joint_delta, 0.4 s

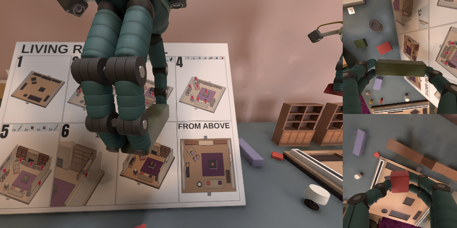R joints 137 100 -123 102 108 -83 91, 424 -451 197, -4 -2 -100, 35 -94 1, 30, tips 0 -24 145, 12 24 147, -12 23 146. L joints 125 42 -87 118 -73 74 81, 340 -8 180, 1 -2 -100, 95 -32 1, 95, tips 0 58 146, 12 -54 147, -12 -54 147. Torso joints 445. Base. Camera 197 -14 227, 93 -14 -33, -15 -99 0

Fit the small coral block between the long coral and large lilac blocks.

R453566475673412598551485t500515495i500488497m500488497 L465711477611490509414485t500483501i500513500m500513500 T501 B500500500
